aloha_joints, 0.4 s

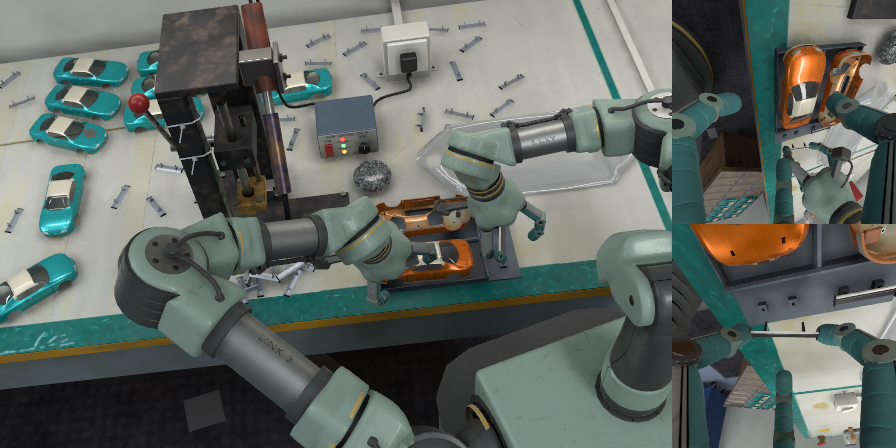R joints 87 18 -96 94 -138 129 -94, 470 -117 64, -10 -32 -94, 57 -80 21, 60, tips 0 -41 146, 35 22 147, -28 16 145. L joints 119 38 -125 130 -116 53 96, 446 107 141, 29 -30 -91, 93 29 21, 87, tips 0 52 147, 45 -26 146, -45 -26 146. Torso joints 263. Base. Camera -247 322 1192, 61 -11 -79, -32 -94 -11
[2.084, 0.670, -2.182, 2.266, -2.029, 0.922, 1.674, 0.62, 0.000, 0.052, 0.147, 0.045, -0.026, 0.146, -0.045, -0.026, 0.146, 1.524, 0.320, -1.673, 1.644, -2.415, 2.250, -1.640, 0.42, 0.000, -0.041, 0.146, 0.035, 0.022, 0.147, -0.028, 0.016, 0.145, 0.263, 0.000, 0.000, 0.000]

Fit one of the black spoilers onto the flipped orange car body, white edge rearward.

[2.087, 0.670, -2.181, 2.266, -2.021, 0.923, 1.669, 0.62, 0.000, 0.052, 0.147, 0.045, -0.026, 0.146, -0.044, -0.025, 0.146, 1.422, 0.393, -1.405, 1.714, -2.495, 2.293, -0.952, 0.32, 0.000, -0.036, 0.146, 0.030, 0.015, 0.145, -0.028, 0.016, 0.145, 0.261, 0.000, 0.000, 0.000]
